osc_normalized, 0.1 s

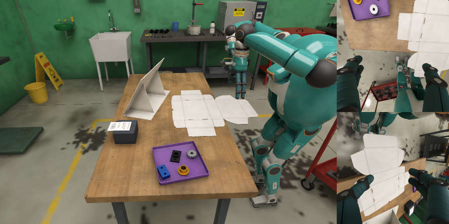R 334 -207 1057, 0 60 -80, 0 80 60, 77, tips 0 -51 146, 12 42 147, -12 42 147. L 468 228 1105, 0 0 -100, 0 -100 0, 126, tips 0 75 145, 12 -74 147, -12 -74 147. Base. Camera 788 1023 1495, -2 -84 -54, -100 3 -2

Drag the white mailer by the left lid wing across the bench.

[-0.008, -0.051, -0.077, 0.115, 0.001, 0.000, 0.08, 0.000, 0.017, 0.000, 0.000, -0.020, 0.000, 0.000, -0.020, 0.000, 0.000, 0.000, 0.000, 0.000, 0.000, 0.000, -1.00, 0.000, 0.000, 0.000, 0.000, 0.000, 0.000, 0.000, 0.000, 0.000, 0.000, 0.000, 0.000]
